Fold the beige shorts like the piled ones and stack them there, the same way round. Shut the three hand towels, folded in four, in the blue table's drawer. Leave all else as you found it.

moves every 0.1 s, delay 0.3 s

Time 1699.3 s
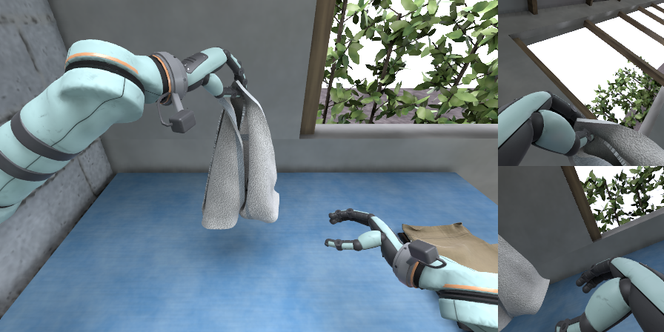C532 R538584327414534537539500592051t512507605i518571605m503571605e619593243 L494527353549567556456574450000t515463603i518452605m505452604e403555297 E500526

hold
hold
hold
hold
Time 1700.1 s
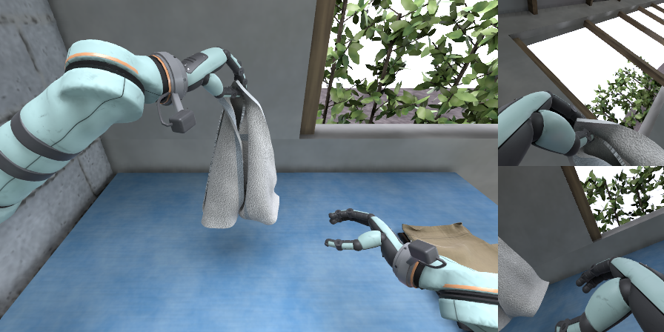C532 R538584327414534537539500592051t512507605i518571605m503571605e619593243 L494527353549567556456574450000t515463603i518452605m505452604e403555297 E500526

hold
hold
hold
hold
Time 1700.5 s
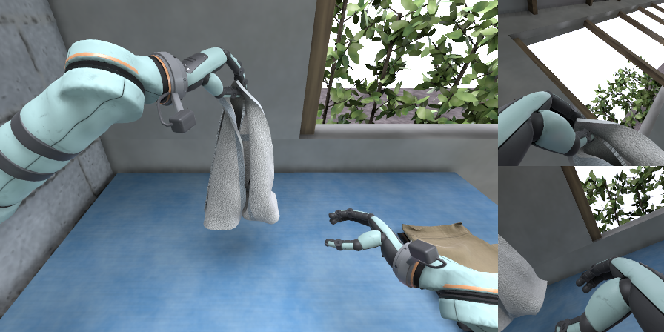C532 R538584327414534537539500592051t512507605i518571605m503571605e619593243 L494527353549567556456574450000t515463603i518452605m505452604e403555297 E500526

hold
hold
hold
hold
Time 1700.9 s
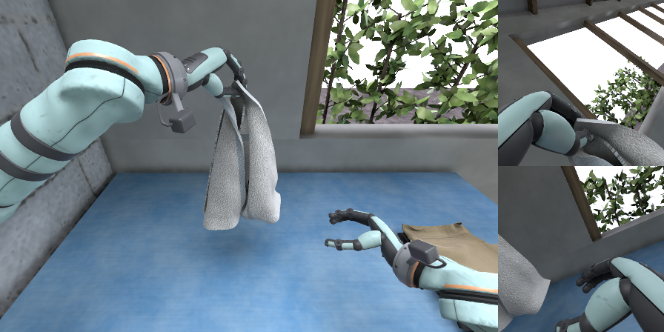C532 R538584327414534537539500592051t512507605i518571605m503571605e619593243 L494527353549567556456574450000t515463603i518452605m505452604e403555297 E500526

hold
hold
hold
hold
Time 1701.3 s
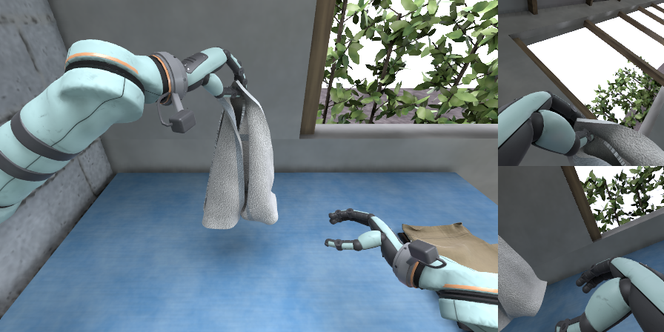C532 R538584327414534537539500592051t512507605i518571605m503571605e619593243 L494527353549567556456574450000t515463603i518452605m505452604e403555297 E500526

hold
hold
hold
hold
